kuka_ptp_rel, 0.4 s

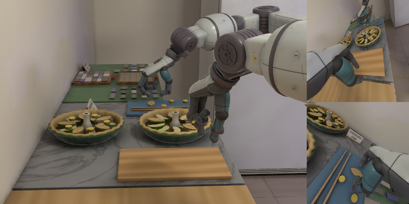R joints 144 79 -114 112 66 -54 45, 723 -456 46, -1 1 -100, 100 -6 -1, 18, tips 24 31 133, 26 85 135, 9 54 93. L joints 146 65 -104 122 104 -52 -7, 637 180 146, 0 0 -100, -49 87 0, 14, tips 21 -34 153, 23 -83 155, 8 -54 93. Torso joints 292. Camera 825 1078 513, -6 -95 -30, -100 6 0

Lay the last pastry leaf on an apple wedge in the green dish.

R: PTP_REL {A1 -0.67, A2 -0.14, A3 0.26, A4 -0.64, A5 -1.42, A6 -0.96, A7 2.84}
R: GRIP(18.1)
L: GRIP(14.2)
